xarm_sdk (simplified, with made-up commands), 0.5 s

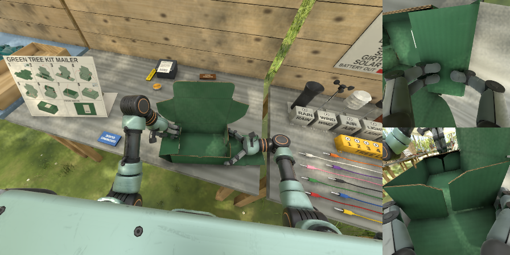R 454 -105 33, -4 98 -19, 99 2 -14, 126, tips 0 -90 136, 12 94 134, -12 95 133. L 451 143 77, 11 -35 -93, 1 93 -35, 17, tips 0 16 124, 12 -18 129, -12 -19 130. Base. Head 7 56. Camera 120 9 661, 55 7 -83, 12 -99 0
right.set_servo_cartesian([454.0, -104.6, 32.6, -144.8, -76.4, 56.5])
right.set_gripper_position(850)
right.move_thumb(0.0, -89.6, 135.5)
right.move_index(11.5, 94.1, 133.6)
right.move_middle(-11.5, 95.2, 133.1)
left.set_servo_cartesian([450.8, 143.5, 77.4, -159.1, 6.2, -178.4])
left.set_gripper_position(114)
left.move_thumb(0.0, 15.6, 124.1)
left.move_index(11.5, -17.6, 128.8)
left.move_middle(-11.5, -19.0, 130.1)
base.move(0.0, 0.0, 0.0)
head.move(6.9, 56.2)

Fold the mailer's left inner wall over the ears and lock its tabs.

right.set_servo_cartesian([454.1, -103.8, 32.6, -143.7, -76.3, 55.6])
right.move_thumb(0.0, -91.3, 135.3)
right.move_index(11.5, 92.9, 135.2)
right.move_middle(-11.5, 94.9, 133.6)
left.set_servo_cartesian([449.7, 138.0, 58.5, -158.0, 6.0, -178.3])
left.set_gripper_position(167)
left.move_thumb(0.0, 20.6, 129.9)
left.move_index(11.5, -24.1, 133.6)
left.move_middle(-11.5, -19.2, 130.0)
base.move(0.0, -0.2, 0.0)
head.move(6.8, 56.2)
